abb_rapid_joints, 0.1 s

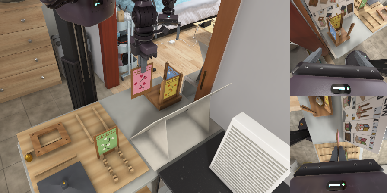R joints 126 41 -125 101 -76 23 81, 499 -231 336, 1 -1 -100, 90 -44 2, 3. L joints 103 89 -115 130 -44 9 67, 411 200 267, 29 -58 -76, -90 -44 0, 110. Torso joints 879. Base. Camera 826 -838 814, -34 66 -67, 87 49 4
T_ROB_R: MoveAbsJ [126.3,41.0,-124.9,101.1,-75.6,23.0,81.2], vmax, fine, tool0;
T_ROB_R: g_MoveTo 3.2;
T_ROB_L: MoveAbsJ [102.6,89.4,-114.7,130.0,-43.7,8.8,66.6], vmax, fine, tool0;
T_ROB_L: g_MoveTo 110.0;
Set_torso [879.4];
Set_base [0.0,0.0,0.0];

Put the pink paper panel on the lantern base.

T_ROB_R: MoveAbsJ [127.3,33.9,-122.5,103.1,-73.4,26.2,90.6], vmax, fine, tool0;
T_ROB_R: g_MoveTo 0.0;
T_ROB_L: MoveAbsJ [102.6,89.5,-114.6,130.0,-43.8,8.9,66.6], vmax, fine, tool0;
Set_base [0.0,0.1,0.0];
